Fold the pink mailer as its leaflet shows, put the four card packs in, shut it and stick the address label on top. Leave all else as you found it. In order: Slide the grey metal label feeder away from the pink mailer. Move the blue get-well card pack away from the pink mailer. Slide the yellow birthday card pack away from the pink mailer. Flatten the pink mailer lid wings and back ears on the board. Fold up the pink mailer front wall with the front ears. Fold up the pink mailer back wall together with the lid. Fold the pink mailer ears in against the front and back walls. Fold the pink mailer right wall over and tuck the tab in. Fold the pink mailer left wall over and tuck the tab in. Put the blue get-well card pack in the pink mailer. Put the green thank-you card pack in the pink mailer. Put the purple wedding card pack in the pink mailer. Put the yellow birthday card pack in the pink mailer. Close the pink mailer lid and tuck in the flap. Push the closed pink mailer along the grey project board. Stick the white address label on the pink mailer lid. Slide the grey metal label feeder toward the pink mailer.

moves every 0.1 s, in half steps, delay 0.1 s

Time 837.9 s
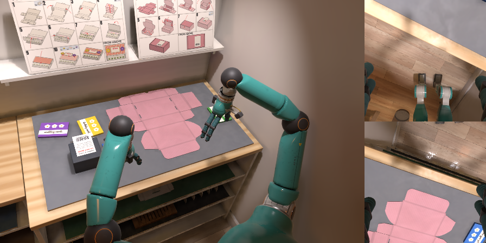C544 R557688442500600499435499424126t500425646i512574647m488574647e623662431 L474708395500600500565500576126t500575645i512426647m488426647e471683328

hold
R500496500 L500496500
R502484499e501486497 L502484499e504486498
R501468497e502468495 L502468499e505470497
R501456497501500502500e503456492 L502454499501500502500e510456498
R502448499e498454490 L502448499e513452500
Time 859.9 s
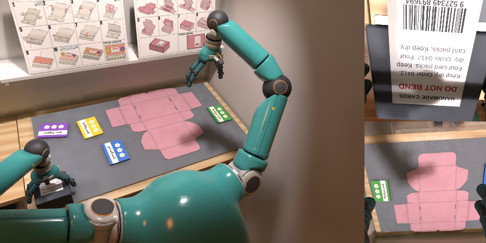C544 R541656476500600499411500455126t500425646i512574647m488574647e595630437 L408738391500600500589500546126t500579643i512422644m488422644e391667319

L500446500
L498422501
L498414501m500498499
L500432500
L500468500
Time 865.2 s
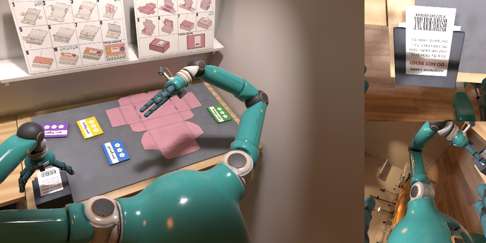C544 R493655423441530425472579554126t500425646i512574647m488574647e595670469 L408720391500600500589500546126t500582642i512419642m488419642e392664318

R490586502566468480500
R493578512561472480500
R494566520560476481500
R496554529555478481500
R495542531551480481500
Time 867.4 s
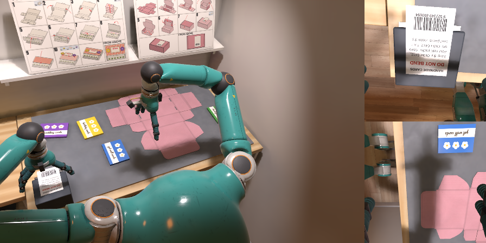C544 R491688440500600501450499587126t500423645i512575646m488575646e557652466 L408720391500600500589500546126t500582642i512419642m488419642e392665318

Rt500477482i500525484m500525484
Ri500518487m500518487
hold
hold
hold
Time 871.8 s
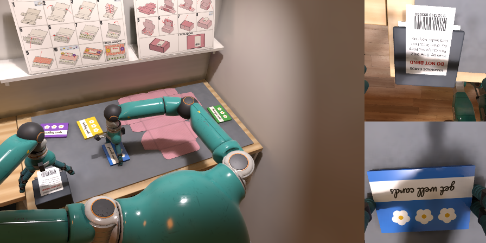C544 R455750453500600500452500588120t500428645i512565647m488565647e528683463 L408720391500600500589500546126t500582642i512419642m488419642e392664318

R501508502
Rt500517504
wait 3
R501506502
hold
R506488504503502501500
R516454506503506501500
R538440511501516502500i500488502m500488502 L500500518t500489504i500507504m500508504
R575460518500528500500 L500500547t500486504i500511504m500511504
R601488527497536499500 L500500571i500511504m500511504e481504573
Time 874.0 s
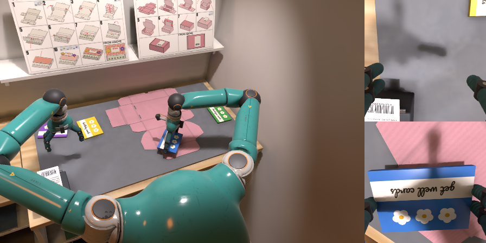C544 R519741470500600501531499595119t500429646i512565647m488565647e590673471 L409723439497600504589501546109t500564646i512438647m488438647e390669363

R608500529499540498500e599492456 L515530597516502510500
R608498529500540500500e593486448 L516530594516502510500
R608500529500538500500 L516532594515502508500
R607500529500538500500 L514532595515502508500
R608502529499538498500 L514532595516502510500
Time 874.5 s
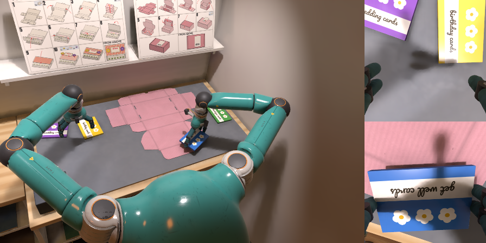C544 R548741477500600501563500578119t500429646i512565647m488565647e617670458 L413731466489598517589502545113t500566646i512435647m488435647e397674382

R608500529499538498500 L516532594516500510500
R608498527500538500500 L516532594516500510500
R603506527500538500500 L510524573512502507500
R599518527501536497500 L504512536
R573532519501526497500 L500502509504500503500
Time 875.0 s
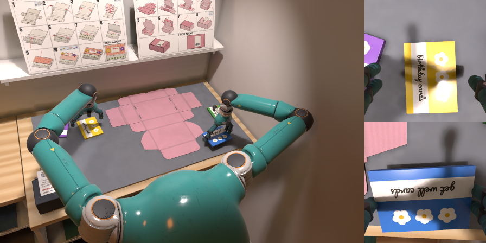C544 R577742485500600500586500551119t500429646i512565647m488565647e633667441 L416738488482594528589504545113t500566646i512435647m488435647e409680399

R535546508
R508544503500502500500t500508502i500494501m500494501
R497524499t500499500i500500501m500500501
Rt500498500i500502500m500501500
Rt500497500i500503500m500503500
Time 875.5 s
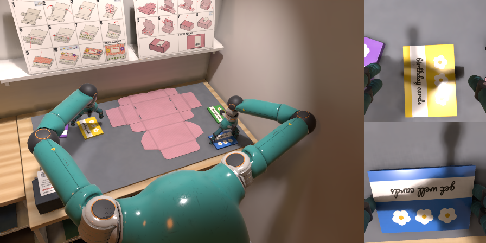C544 R584750486500600500590500543122t500428645i512567647m488567647e635667438 L416738489481594529589504545113t500566646i512435647m488435647e410680399

Rt500497500i500503500m500503500
Rt500494498i500509499m500509499
Rt500493497i500509498m500511498
Rt500493497i500508498m500511497
Ri500503499
Rt500498498m500500499
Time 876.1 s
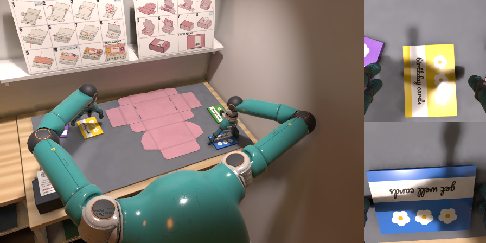C544 R583750486500600500590499543126t500418642i512577645m488580644e635668438 L416738489481594528589504545113t500566646i512435647m488435647e410680399

Rt500501500m500497501
Rt500503501m500497501
Rt500504502
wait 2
Rt500502501
Rt500502501
hold
R501488502t500500501i500500499m500501499
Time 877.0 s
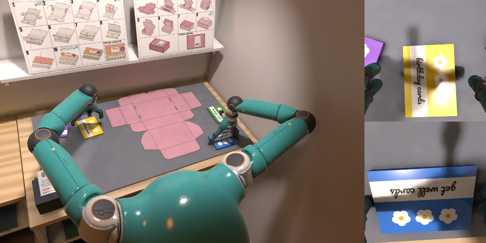C544 R583750486500600500590499543126t500421643i512578645m488578645e635668438 L416738489481594528589504545113t500566646i512435647m488435647e410680399

R501468502
R492456511502500499500t500509502i500490502m500490502
R475454527505500497500t500514501i500490502m500488502
R471464533505500497500t500513501i500490502m500491502
R485484520504500498500t500508500i500487501m500489501
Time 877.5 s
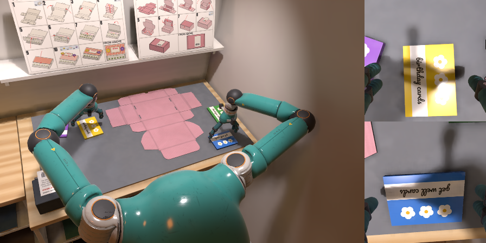C544 R580741490501600503590497543121t500431646i512570646m488569646e634667439 L416738489481594528589504545113t500566646i512435647m488435647e410680399

Rt500508500i500494500m500494500
Rt500506500i500495500m500495500
Ri500496500m500495500
R497500504t500496501m500497501
R480498523504498498500t500497500m500497500
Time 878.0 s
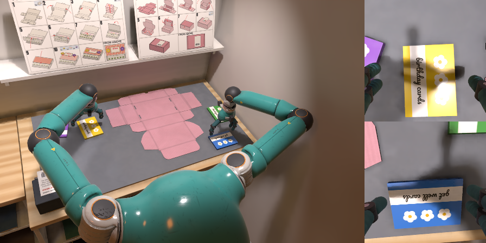C544 R579740492502600504590497543102t500441646i512560647m488560647e633667441 L416738489481594528589504545113t500566646i512435647m488435647e410680399

R463498544509498496500t500499500i500498500m500498500
R455498554511498495500t500508501i500494501m500494501e460508547
R454498557511498495500t500502500i500499500m500499500
R454496557513498494500t500506500i500496500m500496500
R456498556513500494500t500499499i500503500m500502499
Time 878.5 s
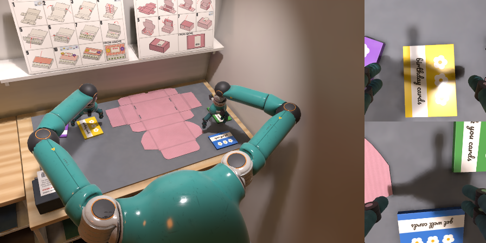C544 R569739504506599512589490544097t500442647i512555647m488556647e625669451 L416738489481594528589504545113t500566646i512435647m488435647e410680399

R454496557512498497500
R453496555512498497500i500503500
R455498554513498494500
R458498551511498495500
R473498532
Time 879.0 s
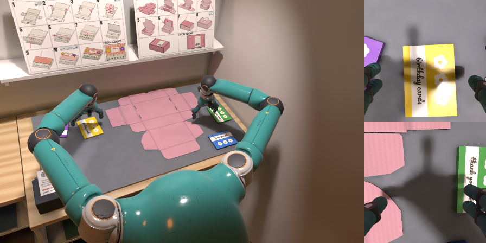C544 R557739520510597522588481544099t500441646i512558647m488557646e612673462 L416738489481594528589504545113t500566646i512435647m488435647e410680399

R492498511504500500500
R501500502
hold
L500504500t500499500
L499520498t500495501i500503501m500503501
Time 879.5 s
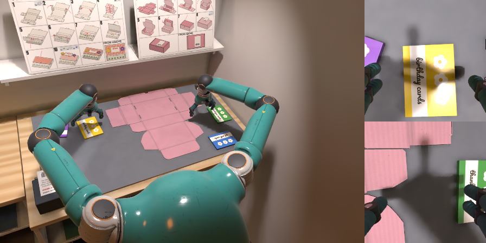C544 R555738523510596525588479544099t500441646i512558647m488557646e608674464 L416738489481594529589504545113t500566646i512435647m488435647e410680399

L503538496t500498500i500502500m500502500
L503546496t500497500
L504542498t500493501i500505501m500505501
L502534499t500501499i500500499m500500499
L500526500t500498500i500503500m500503500
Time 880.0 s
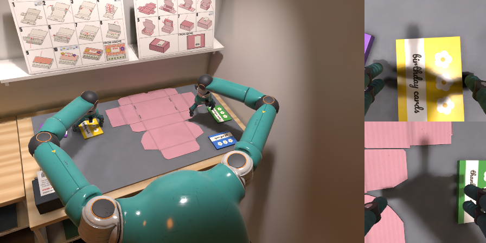C544 R555738523510596525588479544099t500441646i512558647m488557646e608674464 L417748488481594528589504545104t500560647i512439647m488439647e409685399

L497518499t500505499i500498499m500498499
hold
Lt500505500
Lt500505499i500499500
Lt500498500i500504500m500504500
L502512499t500488500i500512500m500512500
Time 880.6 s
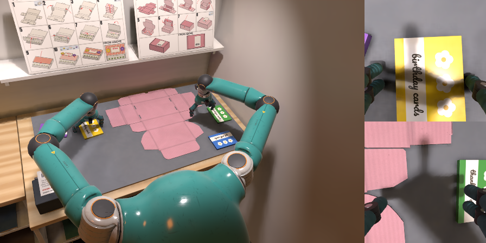C544 R555738522510596525588479544099t500441646i512558647m488557646e608674464 L417748488482594530589503545107t500562646i512438647m488438647e409686399

L502510499
L499508498i500511500m500513500
Lt500491500i500505500m500506500
L495510498497502504500i500504500m500506500
R500500500 Lt500501501m500504501
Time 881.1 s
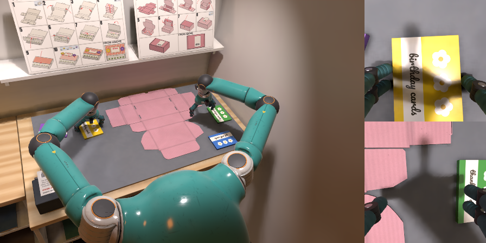C544 R555738523510596525588479544099t500441646i512558647m488557646e608674464 L418748488482594529589503545089t500556645i512451647m488448646e409686399

R500500500 Lt500498501i500505500m500507501
L496510497496502502500t500494501i500507500m500508501
hold
Lt500489500i500508500m500511500
L496510506499502503500t500489500i500508500m500511500
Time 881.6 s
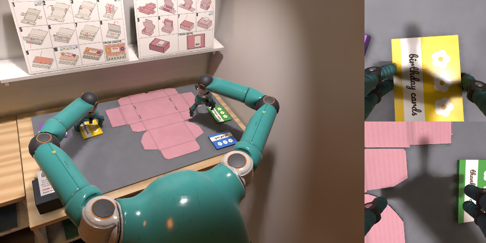C544 R555738522510596525588479544099t500441646i512558647m488557646e608674464 L417748488482594529590504543084t500555646i512456646m488451646e409686399

L493508512502502504500t500489500m500512500
L489508523504502505500m500510500
L488508530505504506500t500493501i500504500m500508500
L486508535508504507500t500494501i500503500m500507500
L483508539508504507500t500495501i500502500m500506500
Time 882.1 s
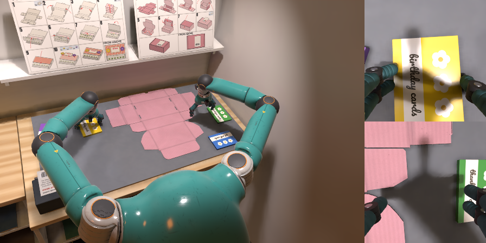C544 R555738522510596525588479544099t500441646i512558647m488557646e608674464 L416748492480593532591505541082t500554645i512457647m488452647e411686401

L485508538508504507500t500496501i500501500m500505500
L485508534507502506500
L488508526505502506500t500496500m500504500
L491508519t500497500m500503500
L494508511502500504500t500499500m500501500
